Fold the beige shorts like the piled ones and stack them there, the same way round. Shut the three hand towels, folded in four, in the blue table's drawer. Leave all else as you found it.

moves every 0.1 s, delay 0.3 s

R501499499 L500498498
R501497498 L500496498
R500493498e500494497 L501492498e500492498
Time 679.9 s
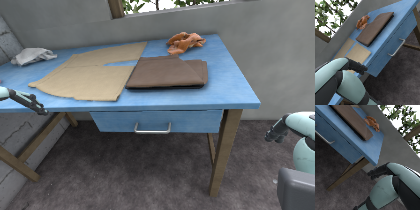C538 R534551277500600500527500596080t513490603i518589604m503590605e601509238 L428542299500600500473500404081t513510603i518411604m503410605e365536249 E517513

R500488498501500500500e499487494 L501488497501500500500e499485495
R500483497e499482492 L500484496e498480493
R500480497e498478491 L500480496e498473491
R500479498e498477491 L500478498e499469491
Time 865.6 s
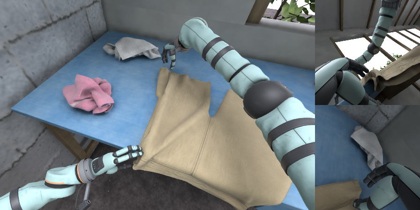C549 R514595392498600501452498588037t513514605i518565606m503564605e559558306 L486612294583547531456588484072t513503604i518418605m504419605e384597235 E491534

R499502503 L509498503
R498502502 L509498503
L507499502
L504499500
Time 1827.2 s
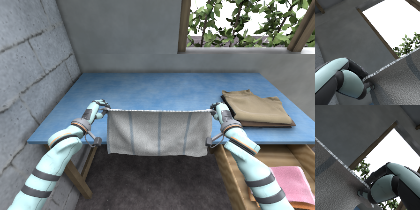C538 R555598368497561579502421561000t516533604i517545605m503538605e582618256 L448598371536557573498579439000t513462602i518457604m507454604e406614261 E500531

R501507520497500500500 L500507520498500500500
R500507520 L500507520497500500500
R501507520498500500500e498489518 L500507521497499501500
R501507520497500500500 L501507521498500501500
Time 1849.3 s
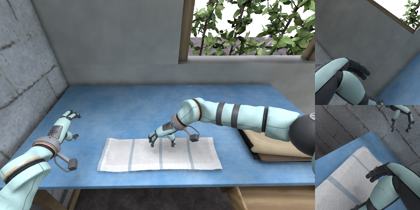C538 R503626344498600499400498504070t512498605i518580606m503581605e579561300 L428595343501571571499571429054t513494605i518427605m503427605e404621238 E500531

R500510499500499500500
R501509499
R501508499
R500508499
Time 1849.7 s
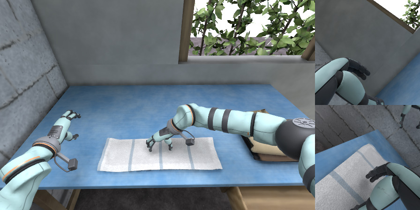C538 R501633344500600500400500500070t512498605i518580606m503581605e576565301 L428595343501571571499571429054t513494605i518427605m503427605e404621238 E500531

R500507499
R500505499
R501503499
R501503499i500501500
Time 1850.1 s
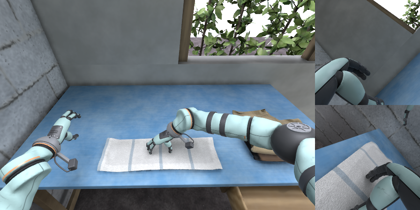C538 R501637344500600500400500500070t512498605i518580606m503581605e575568300 L428595343501571571499571429054t513494605i518427605m503427605e404621238 E500531

hold
Ri500501499m501500501
Rt501501500
hold
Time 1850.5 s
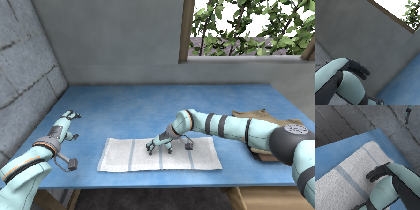C538 R501638345500600500400500500070t512498604i518580606m503581605e574569301 L427595343501571571499571429054t513494605i518427605m503427605e404621238 E500531

Ri500501500
Rt500504500i500498500m500498500
Rt500513501i499490501m500496500
Rt501526500i499482500m500491500
Rt502533497i499477499m500488499
Rt502532495i500478498m500488499
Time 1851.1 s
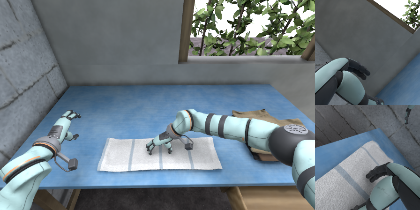C538 R501638345499600500400499500069t513498604i518580605m503580605e574569301 L428595343501571571499571429054t513494605i518427605m503427605e404621238 E500531

Rt502525493i500481496m500488498
Rt501513495i500486497m500490499
Rt500499500i500495499m500497501
Rt499483504i500508502m500506502
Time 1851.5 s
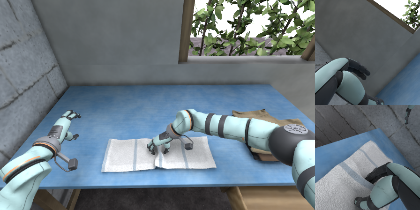C538 R501638345500600500400500500023t514527603i517560605m504566604e574569301 L428595343501571571499571429054t513494605i518427605m503427605e404621238 E500531

Rt499475504i500516502m500512502
Rt499475503i500517502m500513502
Rt499477501i501516500m500511501
Rt500482500i501512500m500508501
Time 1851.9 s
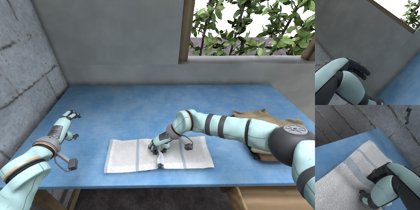C538 R501638344499600500400499500020t514527602i517557604m504562604e574569301 L428595343501571571499571429054t513494605i518427605m503427605e404621238 E500531

Rt500486499i501510499
Rt500498500i500501500m500499501
Rt501509500i500495500m500498500
Rt502527497i499483499m500492499
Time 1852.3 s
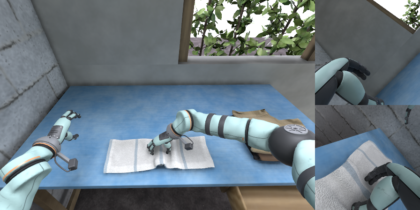C538 R501638345500600500400500500056t512505604i518573605m504573605e574568301 L428595343501571571499571429054t513494605i518427605m503427605e404621238 E500531

Rt503542490i499473496m500487498
Rt504544485i499470493m500484497
Rt503532486i500475492m500485497
Rt501513495i500484495m500489499
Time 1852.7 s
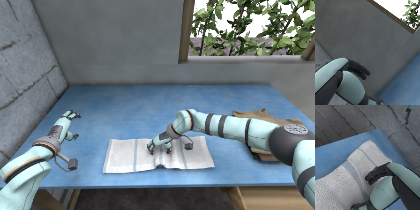C538 R501638345500600500400500500040t513515604i517567605m504569604e574568301 L428595343501571571499571429054t513494605i518427605m503427605e404621238 E500531

Rt500508497i500487496m500494500
Rt499497502i500496499m500500501
Rt498484505i500506502m500506502
Rt498480505i500509502m500507502
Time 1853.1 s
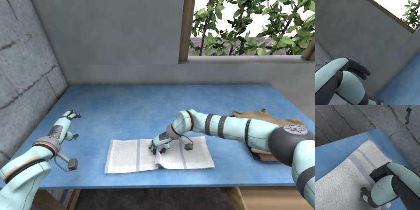C538 R501638344499600500400499500005t515537599i518554604m504556603e574569300 L428595343501571571499571429054t513494605i518427605m503427605e404621238 E500531

Rt498479504i500511502m500508502
Rt499481502i500511501m500508502
Rt499484500i501509500
Ri501507500m500505501
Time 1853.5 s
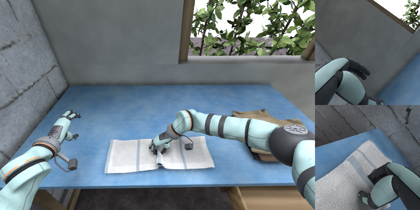C538 R501638345499600500400499500017t514527603i517556605m504558604e574569301 L428595343501571571499571429054t513494605i518427605m503427605e404621238 E500531

Rt500491500
hold
Rt500504501i500497501m500497501
Rt501506500i500496500m500496500
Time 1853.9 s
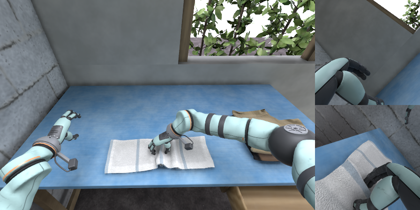C538 R501638345500600500400500500040t512512604i518565605m504564605e574568301 L428595343501571571499571429054t513494605i518427605m503427605e404621238 E500531

Ri500496500
Rt501506500
hold
Rt500505500
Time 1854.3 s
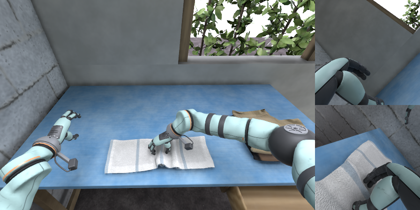C538 R501638345500600500400500500038t512512605i518563605m504563605e574568301 L428595343501571571499571429054t513494605i518427605m503427605e404621238 E500531

Rt501508499i500495499m500498499
Rt502525494i499484496m500492498
Rt504538485i499475491m500486496
Rt504535484i499477491m500487496
Rt503524488i500482493m500489497
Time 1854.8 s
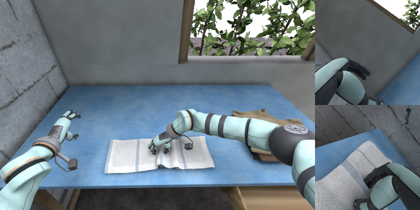C538 R501638345500600500400500500026t513520604i518557604m504559604e574568301 L428595343501571571499571429054t513494605i518427605m503427605e404621238 E500531

Rt502517493i500486496m500493499
Rt501512496i499490498m500495500
Rt498507498i495495499m500497500
Rt498504499i497496499m500497500
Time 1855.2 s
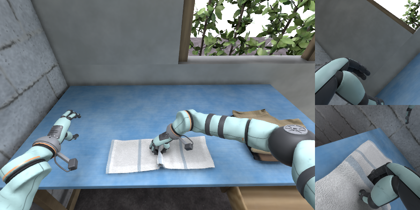C538 R501638344500600500400500500005t516532601i522548603m504551603e574569300 L428595343501571571499571429054t513494605i518427605m503427605e404621238 E500531

Rt499502500i499497499m500497500
Rt499500501i499498500m500498501
Rt499499501i500499501m500499501
Rt499498501
hold
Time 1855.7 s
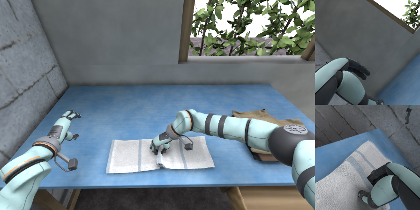C538 R501638344500600500400500500008t514530603i518549604m503551605e574569301 L428595343501571571499571429054t513494605i518427605m503427605e404621238 E500531

Rt500504499i500496499m501497499
Rt500509497i499493497m501495498
Rt502521492i499486494m501492497
Rt504533482i498478488m500487494
Rt504535479i498476487m500487494
Ri498476486m501486493
Rt505534478i498475486
Rt505534478m501486493
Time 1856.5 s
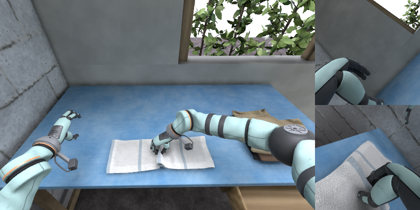C538 R501638345500600500400500500004t514531603i518548604m503549604e574569301 L428595343501571571499571429054t513494605i518427605m503427605e404621238 E500531

hold
Rt504535478i498474486
Rm500485493
hold
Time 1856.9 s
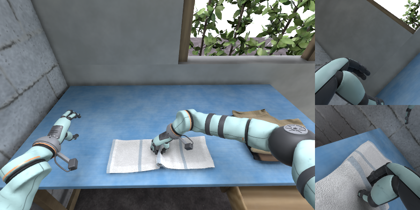C538 R501638344500600500400500500003t514532603i518548604m505549604e574568301 L428595343501571571499571429054t513494605i518427605m503427605e404621238 E500531

Rt505536477i498473485m501485493
hold
hold
hold
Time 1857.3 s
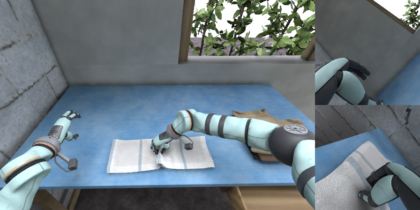C538 R501638345500600500400500500003t514531603i518547605m504548605e574568301 L428595343501571571499571429054t513494605i518427605m503427605e404621238 E500531

R502500498
R502497498t504537476
R502493499m496485492
R501489499t504538476
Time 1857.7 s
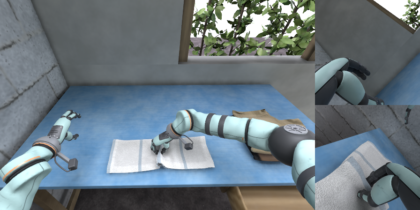C538 R501638344500600500400500500003t515531603i518546605m508547605e575568301 L428595343501571571499571429054t513494605i518427605m503427605e404621238 E500531

R501487498
R501487498i497473484
R500487499
R500487499
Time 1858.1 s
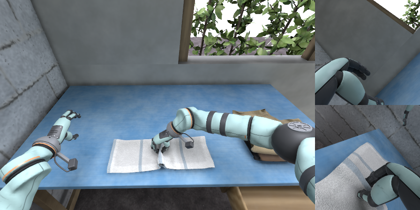C538 R501634344500600500400500500003t515531603i518546605m507547605e576566301 L428595343501571571499571429054t513494605i518427605m503427605e404620238 E500531

R501487499
R501486499
R501486498
R501488498
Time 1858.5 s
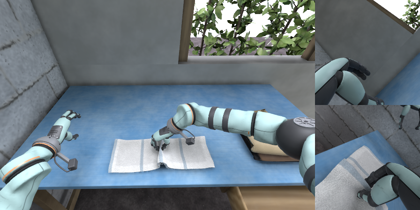C538 R501629344500600500400500500003t515530604i518546605m507547605e577562301 L428595343501571571499571429054t513494605i518427605m503427605e404621238 E500531

R500490499
R500493499
R500496499
hold
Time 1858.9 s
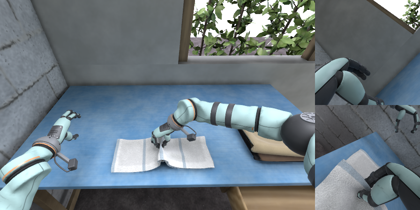C538 R502624344500600500400500500003t515530604i518546605m507547605e578559301 L427595343501571571499571429054t513494605i518427605m503427605e404621238 E500531

hold
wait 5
R501495499
R501491499
R501487499
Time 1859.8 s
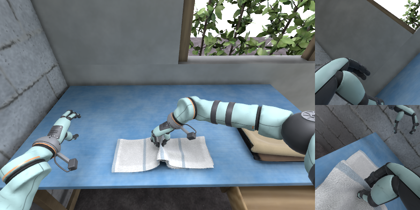C538 R501624344500600500400500500003t515530604i518546605m507547605e578559301 L428595343501571571499571429054t513494605i518427605m503427605e404621238 E500531

R501484498
R501482498
R501482499
R501481499
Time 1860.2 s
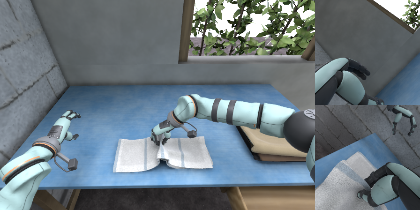C538 R502620344500600500400500500003t515530604i518546605m507547605e579556301 L428595343501571571499571429054t513494605i518427605m503427605e404621238 E500531

R501480499
R501481499
R500481499
R501480498
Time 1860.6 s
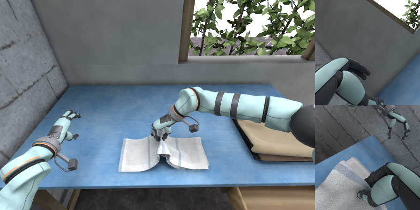C538 R502612344500600500400500500003t515530604i518546605m507547605e580552301 L428595343501571571499571429054t513494605i518427605m503427605e404621238 E500531

R501480498
R501480498
R501480498
R501478499
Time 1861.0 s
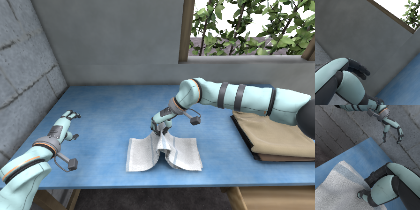C538 R502605344500600500400500500003t515530604i518546605m507547605e581548301 L428595343501571571499571429054t513494605i518427605m503427605e404621238 E500531

R501478499
R501478498
R501478498
R501478498
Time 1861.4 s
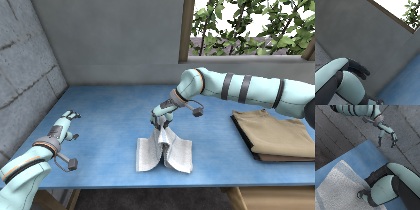C538 R502596344500600500400500500003t515530604i518546605m507547605e582542300 L428595343501571571499571429054t513494605i518427605m503427605e404621238 E500531

R501477498
R501476498
R501476498
R501476497
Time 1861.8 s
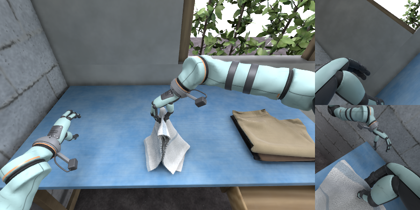C538 R502587343500600500400500500003t515530604i518546605m507547605e582537299 L428595343501571571499571429054t513494605i518427605m503427605e404621238 E500531

R501476497
R501481498
R501488499
R501493499
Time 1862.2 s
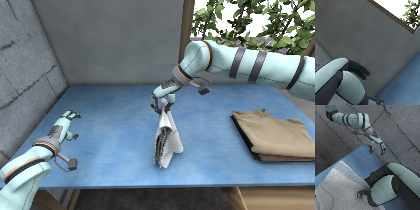C538 R503576343500600500400500500003t515530604i518546605m507546605e582532298 L428595343501571571499571429054t513494605i518427605m503427605e404621238 E500531

hold
hold
hold
hold
